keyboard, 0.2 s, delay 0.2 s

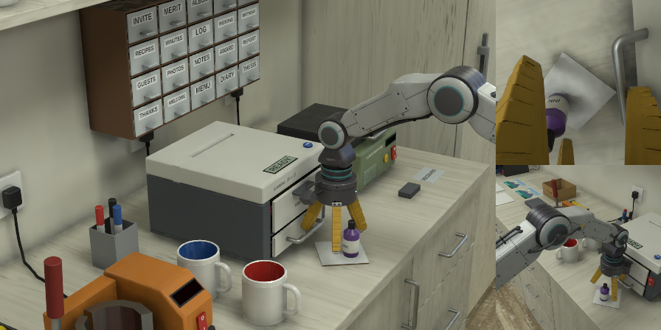R 171 835 1544, 0 100 0, -84 0 54, 101. Camera 1731, -1 39 92, 100 1 0

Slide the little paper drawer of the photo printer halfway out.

> d15 r1 s10 x1
